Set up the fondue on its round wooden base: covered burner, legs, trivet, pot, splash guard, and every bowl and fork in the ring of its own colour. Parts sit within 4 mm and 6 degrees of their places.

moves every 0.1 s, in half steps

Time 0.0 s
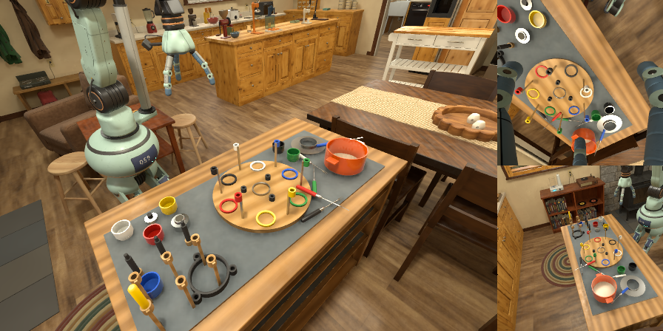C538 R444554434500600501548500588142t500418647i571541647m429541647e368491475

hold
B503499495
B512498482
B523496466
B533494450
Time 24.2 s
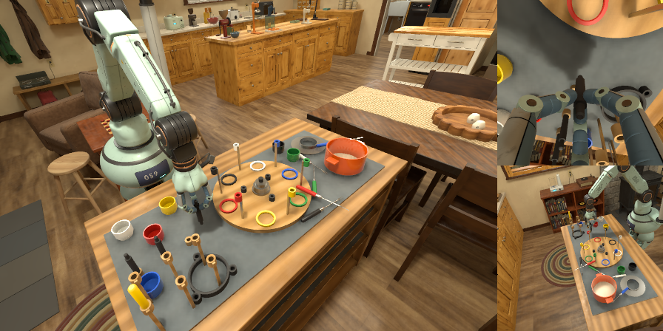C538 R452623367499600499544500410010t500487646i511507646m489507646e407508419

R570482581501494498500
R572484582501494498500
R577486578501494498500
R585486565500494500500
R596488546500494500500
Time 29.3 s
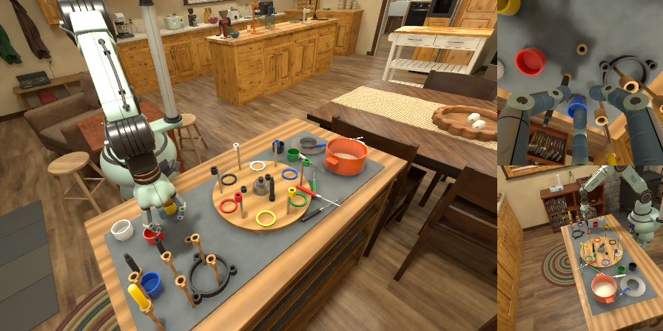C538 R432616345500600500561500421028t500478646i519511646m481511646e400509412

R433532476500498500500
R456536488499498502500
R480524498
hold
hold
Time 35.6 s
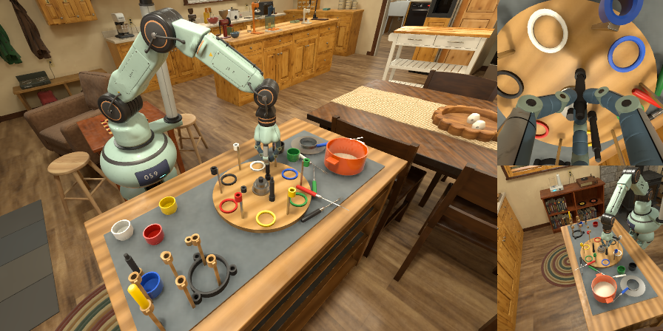C538 R507626421499600498574500433011t500487646i512506646m488507646e436519441

R500518500
R500516500
R500510500
hold
hold
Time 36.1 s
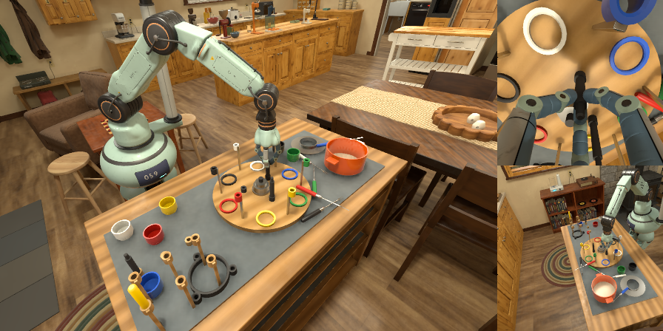C538 R507630421499600498574500433011t500487646i512506646m488507646e437521441

Rt500506497i492496496m508496496
R498500499t500499500i499500500m500499500
R498498499t500498500i502501500m498501500
R500492500t500496500i504502500m497502500
R502468501t500494500i506504500m495503500
R500442500t500494500i506504500m495503500
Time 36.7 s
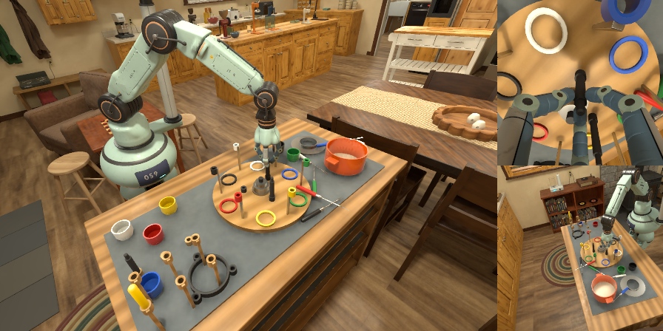C538 R507627421499600498574500433019t500482646i515508646m485509646e436519441

R494430494i504502500
R485436486
R461456468502502501500
R437474449
R422488435500504500500
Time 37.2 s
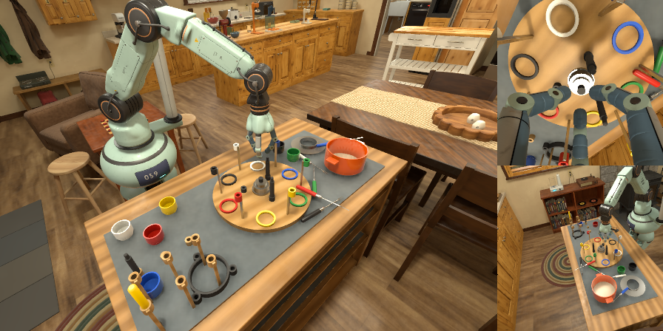C538 R499613415499600499574500433028t500478646i519511646m481511646e426511440

R418498430
R416506429499504502500
R416510429499504502500
R417514428500504500500
R419516429500504500500
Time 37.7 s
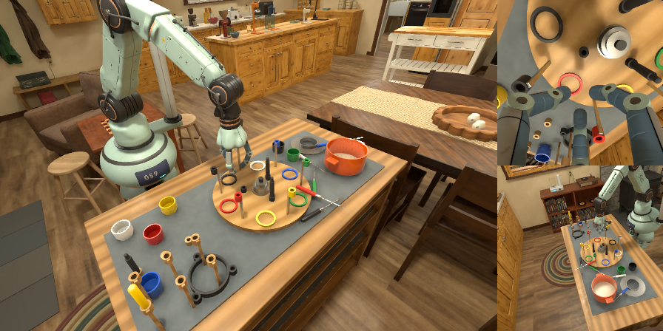C538 R476614396500600499571499430028t500478646i519510646m481511646e414504433

R420516427499504502500
R422514428499504502500
R421514425
R421514425499504502500
R421512425
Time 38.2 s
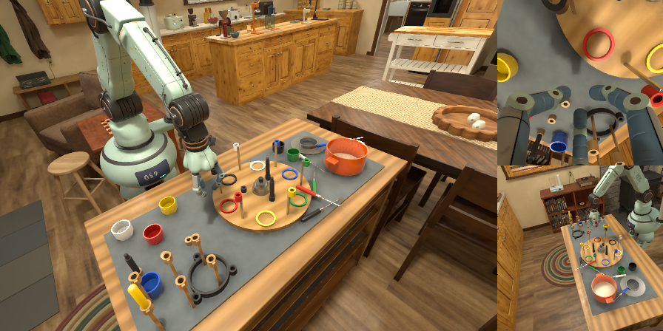C538 R454618376500600499569500427028t500478646i519510646m481511646e406504426

R421510425500504500500
R422506423500504500500
R423500422499504502500
R423496422499506502500
R422494423
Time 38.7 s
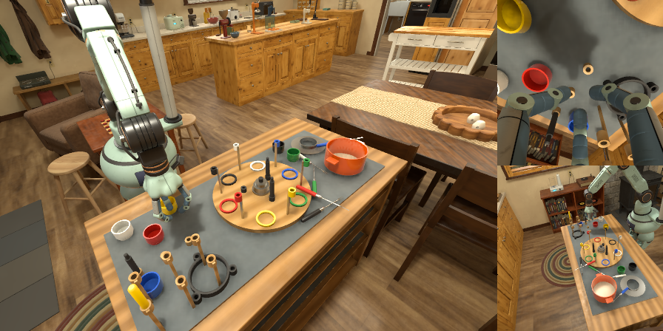C538 R433619355500600500566500425028t500478646i519510646m481511646e399506417

R422492423500504500500
R423492422500506500500
R427496426499506502500
R430504430499504502500
R447518448
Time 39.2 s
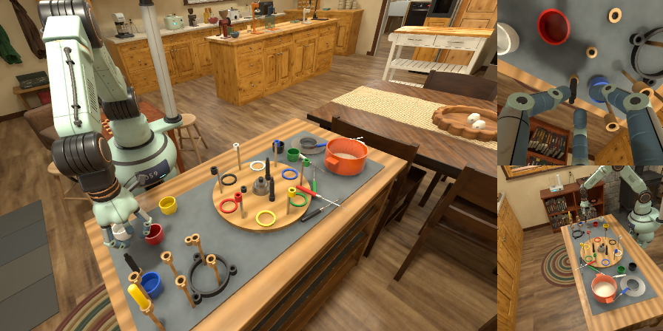C538 R413618335500600500563500422028t500478646i519510646m481511646e392510406

R466528468497502501500
R485520486
hold
R500500500500500500500
hold
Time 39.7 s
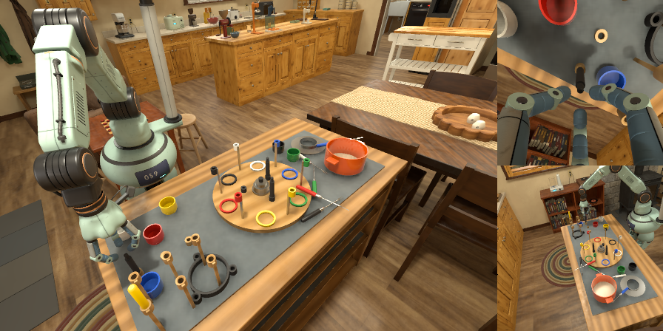C538 R408622331500600499562500422028t500478646i519510646m481511646e390513403

hold
R502516501
R501534503
R499540502
R500540500
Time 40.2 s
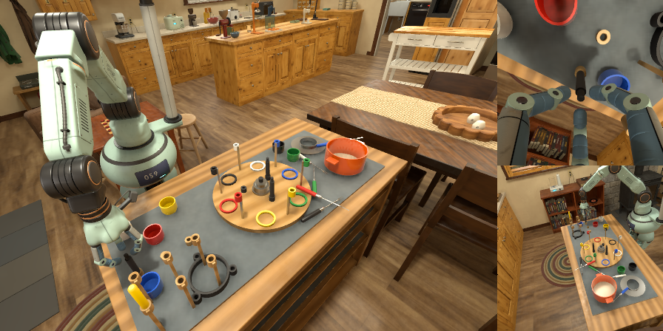C538 R408628331500600500562500422028t500478646i519510646m481511646e391515400

R500538500
R502532501
R502518501
R500506500
hold
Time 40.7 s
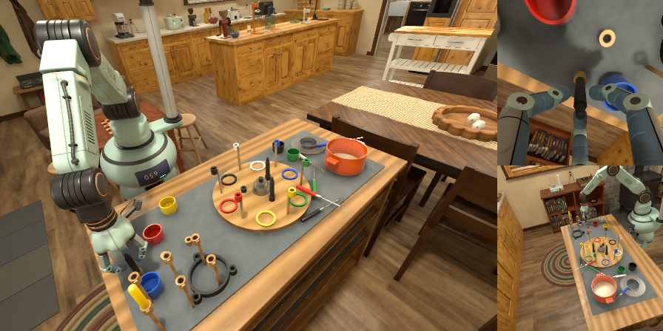C538 R408634331500600500562500422028t500478646i519510646m481511646e392518398

hold
Rt500504500i496498500m503498500
hold
Ri496498500m503498500
Rt500504500i496498500m504498500
Rt500504500i496498500
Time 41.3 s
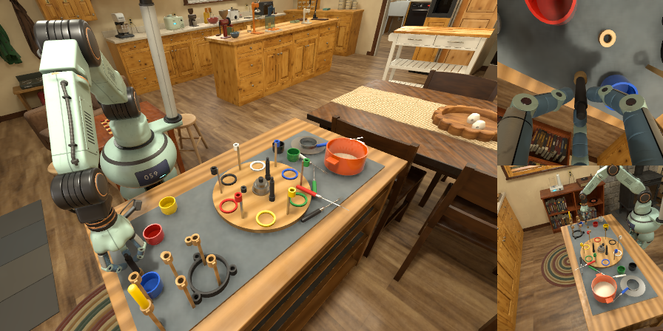C538 R408634331500600500562500422019t500483646i515508646m484509646e392518398

Ri496498500m504498500
Rt500504500i496498500m504498500
Rt500504500i500501500m499500500
Rt500501499i496498498m503498498
Rt500505497i490494495m510494495
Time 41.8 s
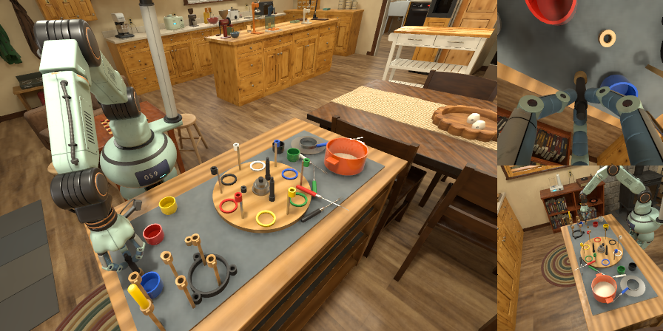C538 R408634331500600500562500422013t500486646i512507647m486508646e392518398

Rt500510494i484490490m516491491
Rt500512494i484491490m517491490
R500494500m516492491
R500472500
R503452502
